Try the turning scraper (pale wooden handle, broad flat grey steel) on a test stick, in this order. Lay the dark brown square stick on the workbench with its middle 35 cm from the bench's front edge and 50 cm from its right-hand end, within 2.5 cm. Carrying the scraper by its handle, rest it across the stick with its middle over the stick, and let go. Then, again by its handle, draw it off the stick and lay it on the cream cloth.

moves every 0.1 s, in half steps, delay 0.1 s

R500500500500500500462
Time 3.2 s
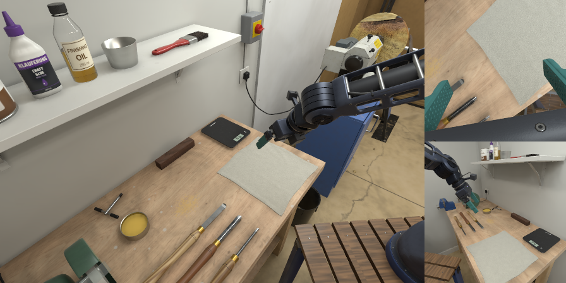C541 R545632393475587542592509537110e665526327

R492504504498502499500
R483510515494506498500
R465522530491512496500
R449532543485516494500
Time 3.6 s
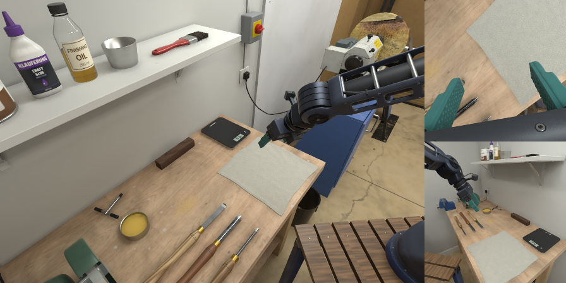C541 R543633395476588541593509535072e663526328

R431544555480522494500
R423550564474528492500
R418552568471530493500
R418552568471532493500
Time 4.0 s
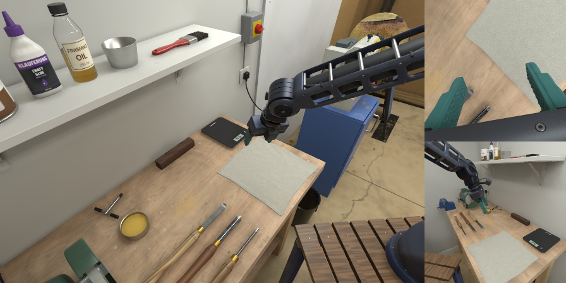C541 R532641404485594532598508520072e644527337

R419550563470532494500
R421548560469532496500
R422546558469530499500
R424546559468530500500
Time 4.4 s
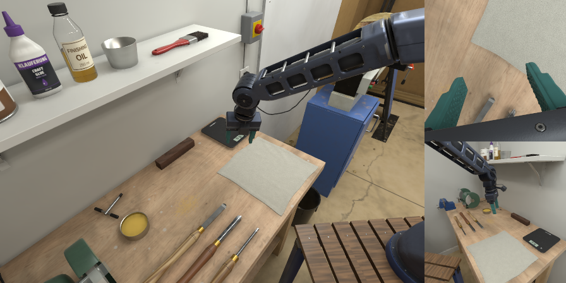C541 R517650415494599516600507500072e622534351

R425546558470530501500
R424544559469532503500e413562579
R421544556471532504500
R420544557469532506500
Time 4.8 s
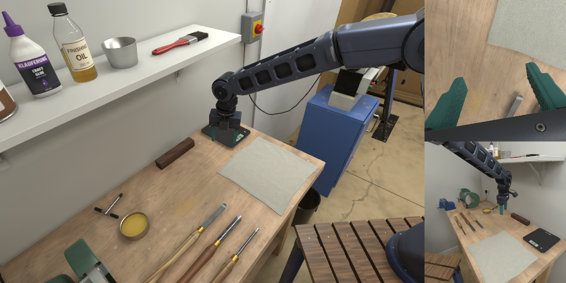C541 R504658426495600498598505480072e606544366

R420544557468530508500
R421544560470530509500
R416544559471530511500
R414544560471530511500
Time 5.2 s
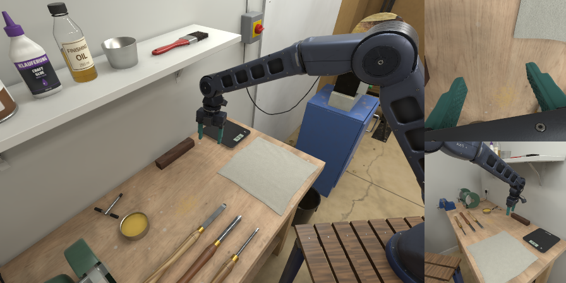C541 R490665436489598481592503461072e593557380

R410546565471530514500
R408546568471530514500
R410546569476528515500e451604576
R412544566476526515500
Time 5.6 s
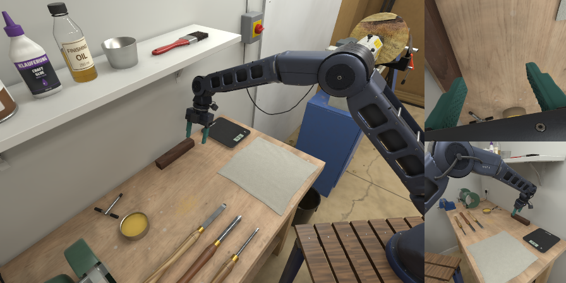C541 R474673447477592468583501444072e584573395

R423538557481522514500
R440532546485518512500
R459518528492512509500
R480510515
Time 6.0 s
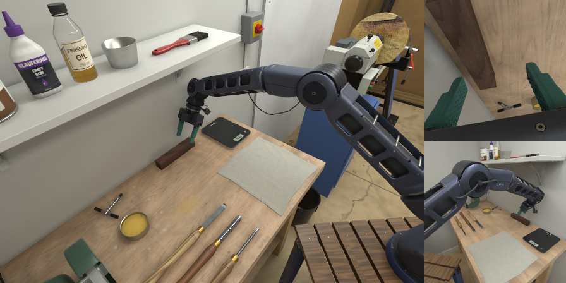C541 R461680456467586461575499434072e576591406

R494502506
hold
hold
hold
R498500499
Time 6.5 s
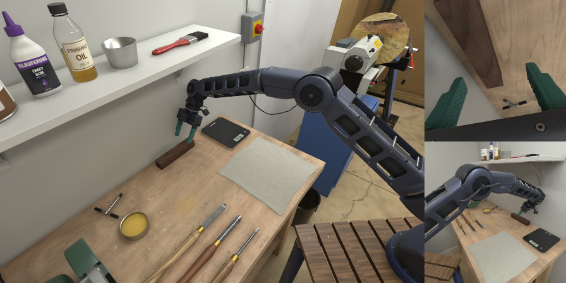C541 R459681458465585461574500433072e576594408

R489510495
R477524492
R464544485
R457558481
R460570478
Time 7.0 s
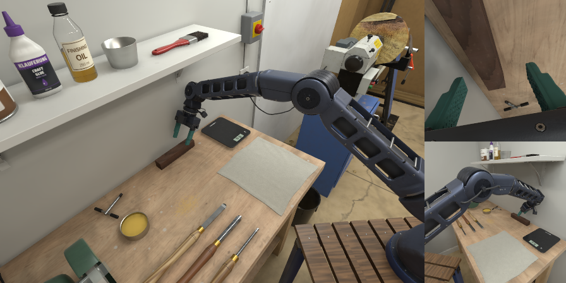C541 R456684457465585461574500433072e573597408

R469568479
R481558485
R488544489
R493532493
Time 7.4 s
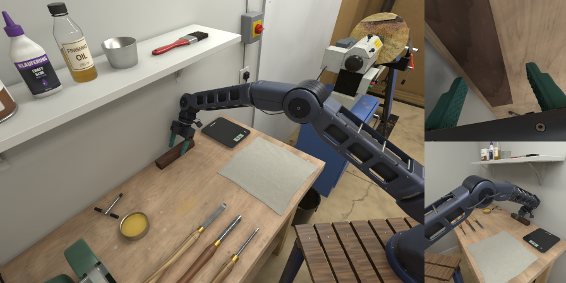C541 R450696453465585461574500433072e568605409

R494522494
R498512496
hold
hold
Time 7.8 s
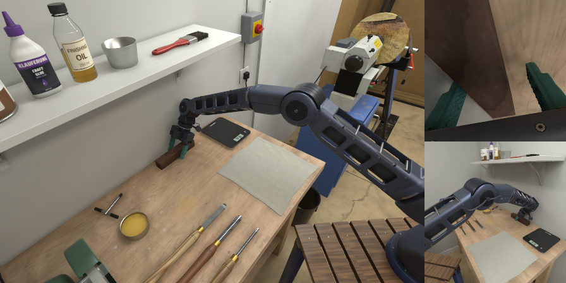C541 R449700452465585461574500433072e567607409

R500500500500500500460
R500500500500500500460
R500500500500500500460
hold
R500500500500500500460
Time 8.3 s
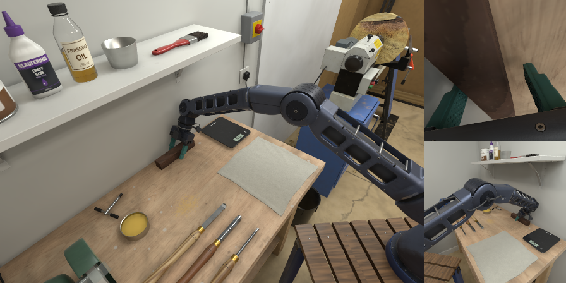C541 R449701452465585461574500433055e567607409

R500500500500500500460
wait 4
R500488500e497494491
R501474498
R503454492
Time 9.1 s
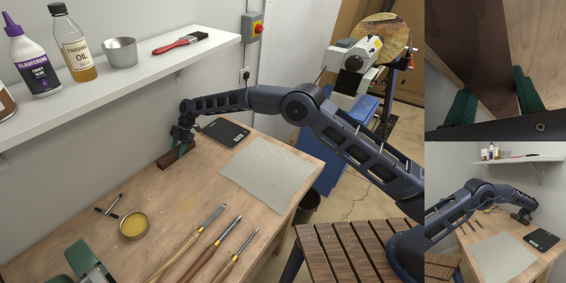C541 R449701452465585461574500433040e567607409

R508442481
R520440453
R533448423
R545464398
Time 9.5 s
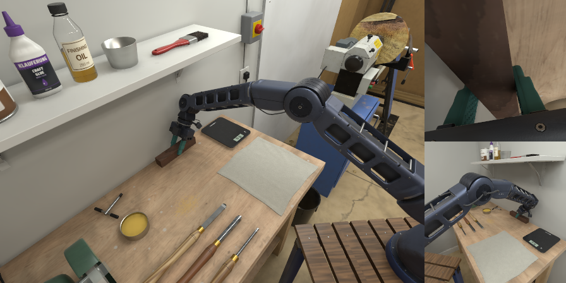C541 R451692449464585461574500433040e569600406

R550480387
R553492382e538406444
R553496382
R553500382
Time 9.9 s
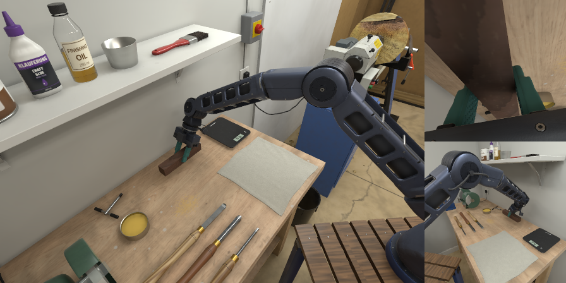C541 R459688430464585461574501433040e577581397

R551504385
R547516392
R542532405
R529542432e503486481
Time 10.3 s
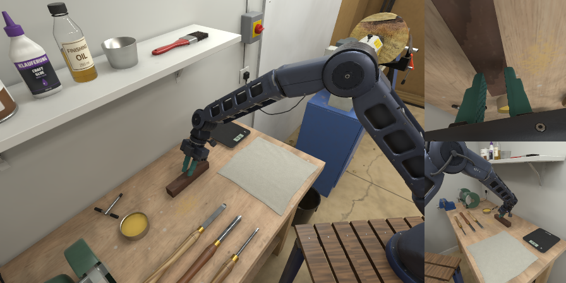C541 R468689410464585461574501433013e583569389

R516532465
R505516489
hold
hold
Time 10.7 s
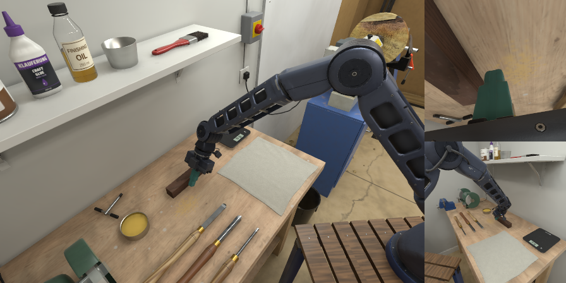C541 R472695401464585461574500433000e584567386

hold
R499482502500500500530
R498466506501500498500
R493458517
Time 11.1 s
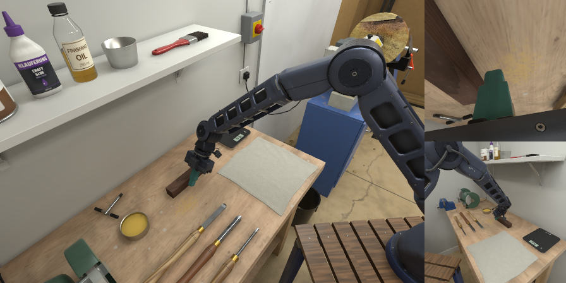C541 R471693401465585461574500433000e584567386

R487464530501500498540
R480478544501498498540
R476492549502498497532
R476512549
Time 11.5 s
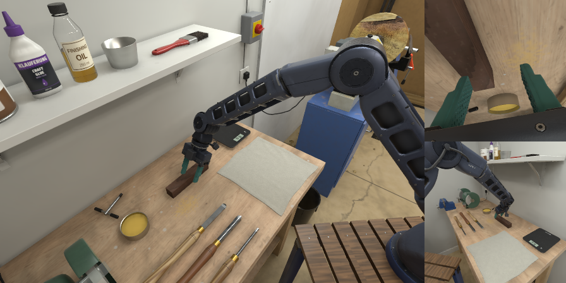C541 R469687407466586462575500433069e584566386

R481526543
R486542532
R492548516e478530514
R496550507
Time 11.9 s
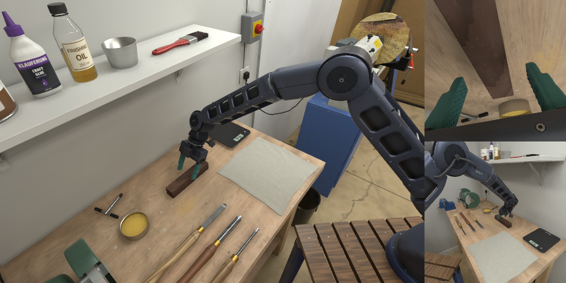C541 R466692414467586462575500434072e580572390

R499542502
R500532500
R500524500
hold
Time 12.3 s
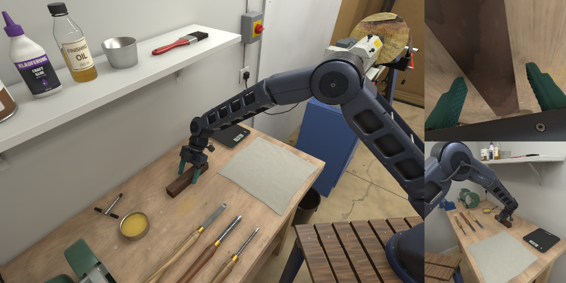C541 R465700414467586462575500434072e577577392

R500506500
hold
R500500500500500500460
R500500500500500500460
R500500500500500500460
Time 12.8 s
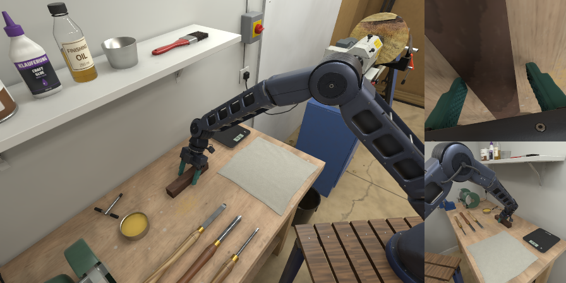C541 R465701414467586462575500434072e577577392

R500500500500500500460
R500500500500500500460
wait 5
R501486498
R506474492
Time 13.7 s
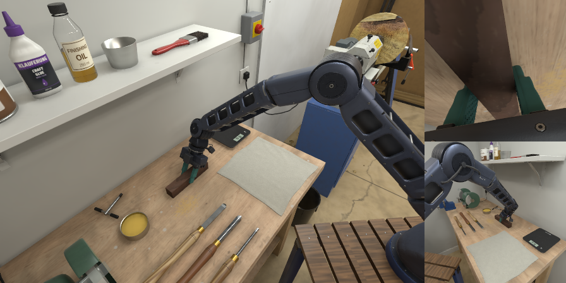C541 R465701414467586462575500434040e577577392

R515466471
R525472449
R531486436
R531500436
